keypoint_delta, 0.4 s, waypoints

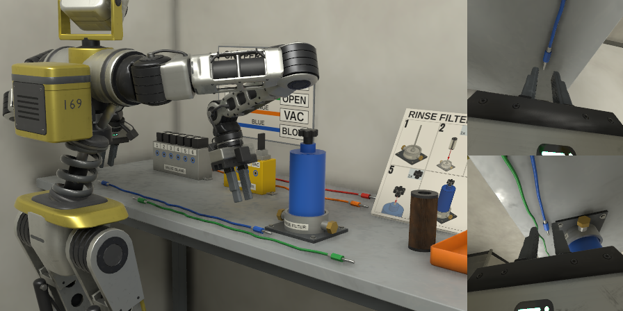R 22 397 1581, 23 94 -24, 71 0 70, 25. L -388 401 2018, -22 94 25, -74 0 -68, 25. Base. Camera 475, 0 18 98, 100 0 0

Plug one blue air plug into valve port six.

R504507494498499498500499496 L500502499500499501500499501 B500500500
